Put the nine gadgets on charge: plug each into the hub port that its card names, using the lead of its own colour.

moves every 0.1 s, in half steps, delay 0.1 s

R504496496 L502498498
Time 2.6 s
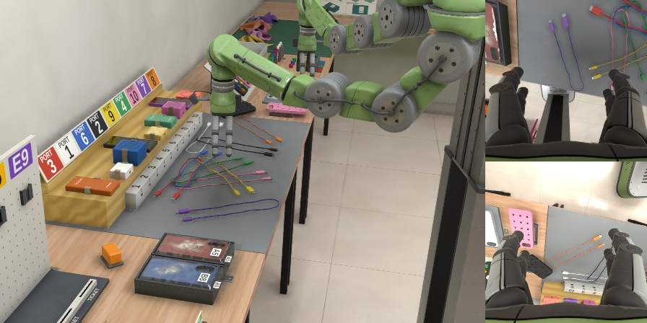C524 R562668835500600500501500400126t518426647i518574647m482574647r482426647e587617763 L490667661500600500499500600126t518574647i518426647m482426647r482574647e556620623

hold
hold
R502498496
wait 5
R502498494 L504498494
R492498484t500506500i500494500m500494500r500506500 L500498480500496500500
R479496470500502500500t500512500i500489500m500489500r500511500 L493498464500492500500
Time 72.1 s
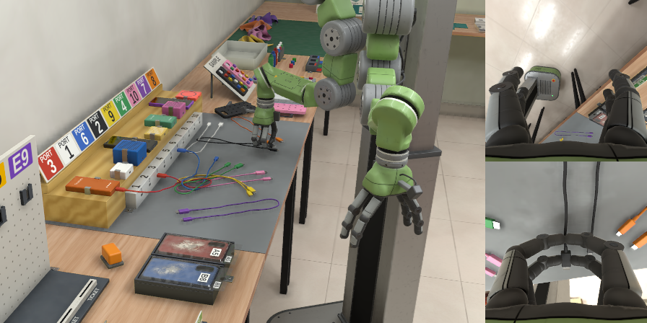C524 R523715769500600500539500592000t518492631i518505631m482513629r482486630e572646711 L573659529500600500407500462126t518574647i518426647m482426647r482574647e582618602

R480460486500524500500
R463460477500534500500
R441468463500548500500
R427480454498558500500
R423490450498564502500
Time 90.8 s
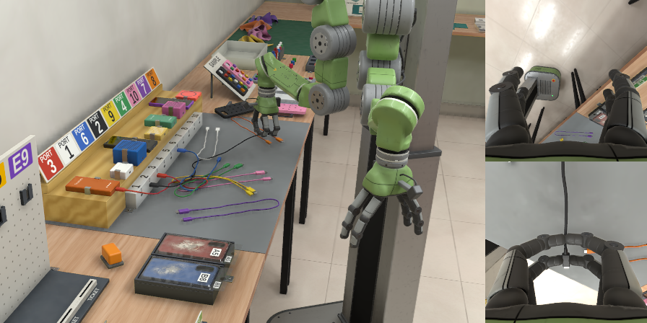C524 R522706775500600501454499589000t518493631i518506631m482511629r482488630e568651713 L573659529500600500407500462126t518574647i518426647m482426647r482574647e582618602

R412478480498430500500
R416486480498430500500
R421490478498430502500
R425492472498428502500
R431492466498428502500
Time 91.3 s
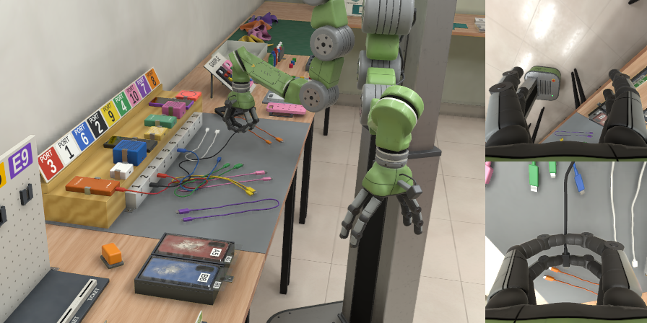C524 R500702769500600500410500544000t518493631i518506631m482511629r482488630e562652724 L573659529500600500407500462126t518574647i518426647m482426647r482574647e582618602

R437492459498428502500
R445494453498430500500
R449496449498430500500
R455498443496428500500
R461498437496428502500
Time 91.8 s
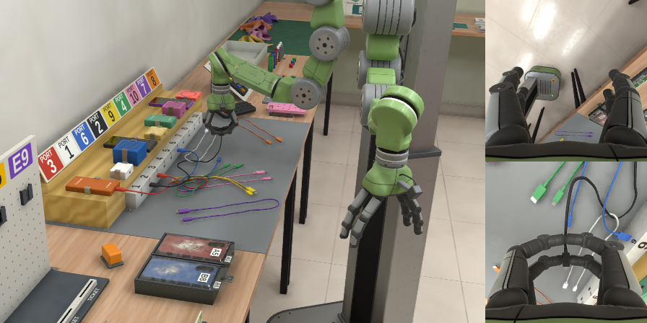C524 R484700757501600500402501481000t518493631i518506631m482511629r482488630e555651729 L573659529500600500407500462126t518574647i518426647m482426647r482574647e582618602

R466498433498430500500
R466498431498430500500
R464498425498428500500
R462498421498428500500e470502495
R456496415498430500500
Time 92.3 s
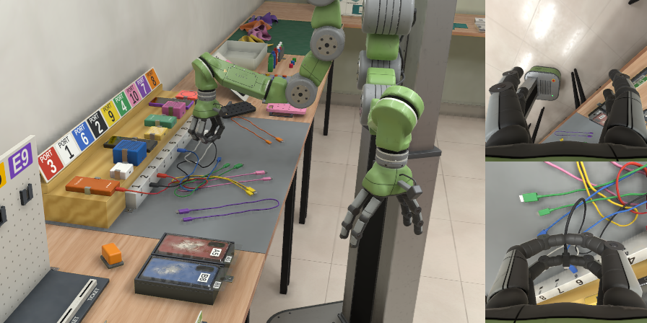C524 R474700739502600499433501425000t518493631i518505631m482511629r482488630e549650729 L573659529500600500407500462126t518574647i518426647m482426647r482574647e582618602

R448496415496432500500
R428498436496442500500
R415502464498458500500
R416504488498478500500
R430504504498492502500
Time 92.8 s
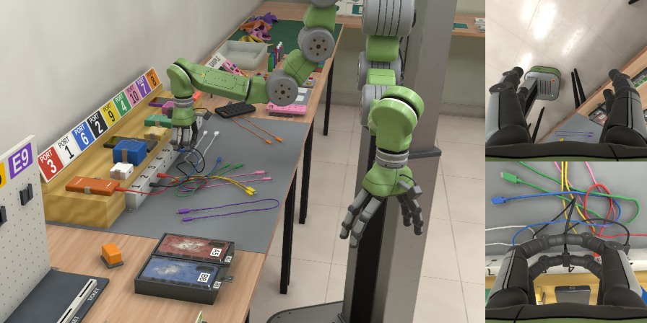C524 R455700722504600499479500402000t518493631i518505631m482511629r482488630e529646726 L573659529500600500407500462126t518574647i518426647m482426647r482574647e582619602

R450502511
R468500511
R486500506
hold
hold
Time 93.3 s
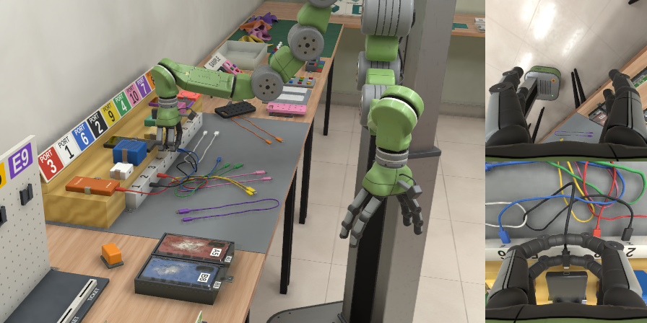C524 R447701723503600499479500402000t518493631i518505631m482511629r482488630e522644726 L573659529500600500407500462126t518574647i518426647m482426647r482574647e582618602

R500500502
R500500502
hold
hold
hold
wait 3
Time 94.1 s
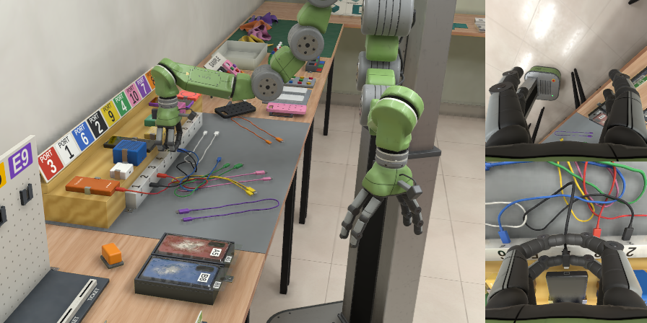C524 R447701723503600499479500402000t518493631i518505631m482511629r482488630e522644726 L573659529500600500407500462126t518574647i518426647m482426647r482574647e582618602

hold
hold
hold
hold
Rm500471476
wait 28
R496500502
R490500502
R488500504
R492500504
R492498504
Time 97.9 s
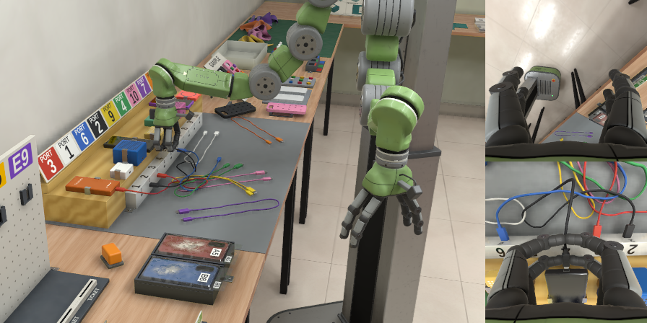C524 R445701724503600499479500402000t518493631i518505631m482511629r482488630e520643726 L573659529500600500407500462126t518574647i518426647m482426647r482574647e582618602

R492498504
R490498504
R488498504
R486498504r500531475
R482498506
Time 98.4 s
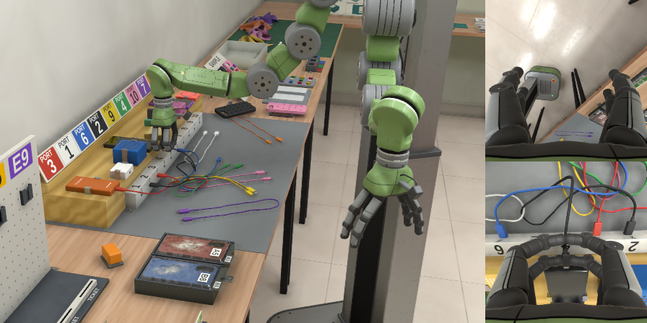C524 R443701724503600499479499402000t518493631i518505631m482511629r482488630e518642726 L573659529500600500407500462126t518574647i518426647m482426647r482574647e582618602

R478498507
R478498509
R482498506
hold
R490496504
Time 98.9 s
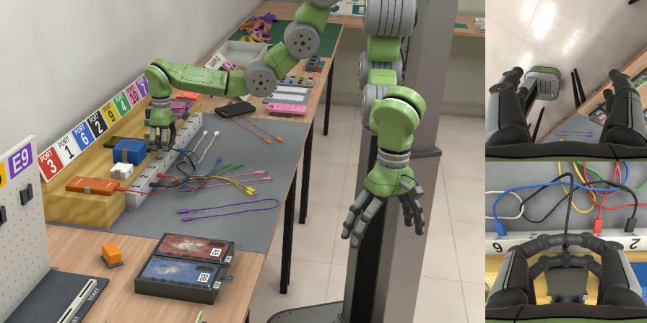C524 R442702724503600499479499402000t518493631i518505631m482511629r482488630e516641727 L573659529500600500407500462126t518574647i518426647m482426647r482574647e582618602

R496496504
Rm500470476
R496498502
hold
hold
